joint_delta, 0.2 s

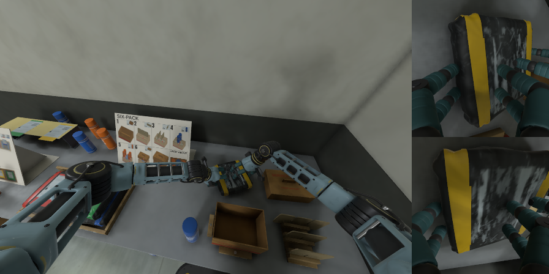R joints 40 39 -53 81 -109 70 99, 519 -175 901, 8 38 -92, -31 89 34, 82, tips 19 -57 130, 19 42 132, -19 39 132, -19 -57 130. L joints 65 20 -102 85 -128 32 4, 490 -73 898, 31 -53 -79, 11 -80 58, 48, tips 19 29 131, 19 -35 132, -19 -35 132, -19 28 131. Torso joints 825. Base. Head 0 44. Camera 137 -1 1529, 72 0 -70, 0 -100 0

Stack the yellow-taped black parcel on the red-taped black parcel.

R512530516589509538576498t500507502i500506500m500507500r500509502 L546540515576543526479484t500500500i500516498m500516498r500500500 B500500500
